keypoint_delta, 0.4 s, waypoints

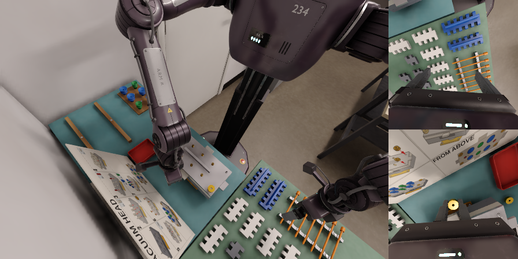R -30 653 222, 0 100 0, -40 0 92, 23. L 385 558 99, 0 100 0, 92 0 39, 110. Base. Camera 740, 8 83 55, 100 -9 0

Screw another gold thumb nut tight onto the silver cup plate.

R493485528500501528501500472 L500500500499499500499500500
